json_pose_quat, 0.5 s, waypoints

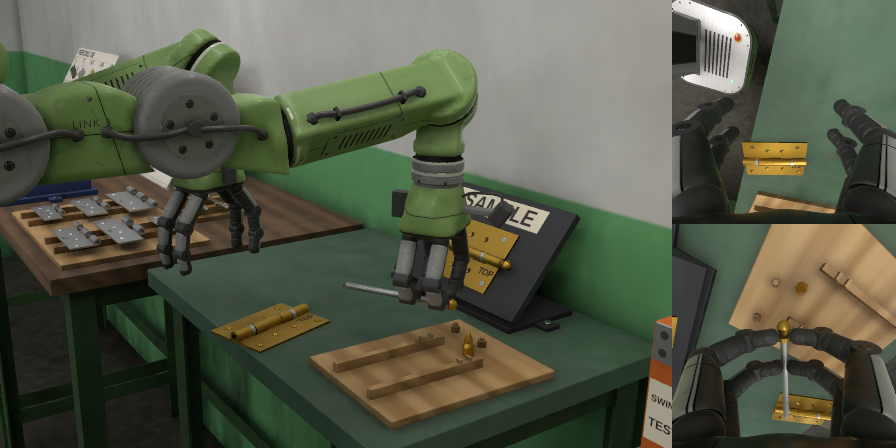R 592 -213 56, -1 0 -100, -85 -52 1, 8, tips 18 -12 130, 18 13 130, -18 10 131, -18 -9 131. L 432 70 71, 0 0 -100, 96 28 0, 104, tips 18 60 147, 18 -60 147, -18 -60 147, -18 60 147. Base. Camera 25 -913 415, 50 82 -28, 85 -53 0
{"right": {"position": [0.592, -0.213, 0.056], "rotation": [0.003, 0.873, -0.487, -0.006], "gripper": 0.008, "thumb": [0.018, -0.012, 0.130], "index": [0.018, 0.013, 0.130], "middle": [-0.018, 0.010, 0.131], "ring": [-0.018, -0.009, 0.131]}, "left": {"position": [0.432, 0.070, 0.071], "rotation": [0.002, -0.600, -0.800, -0.001], "gripper": 0.104, "thumb": [0.018, 0.060, 0.147], "index": [0.018, -0.060, 0.147], "middle": [-0.018, -0.060, 0.147], "ring": [-0.018, 0.060, 0.147]}, "base": [0.000, 0.000, 0.000]}

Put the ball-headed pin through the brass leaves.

{"right": {"position": [0.612, -0.123, 0.053], "rotation": [0.003, 0.975, -0.222, -0.011], "gripper": 0.000, "thumb": [0.018, -0.002, 0.124], "index": [0.018, -0.002, 0.122], "middle": [-0.018, -0.006, 0.121], "ring": [-0.018, 0.006, 0.121]}, "left": {"rotation": [0.001, -0.600, -0.800, -0.001], "gripper": 0.105}}
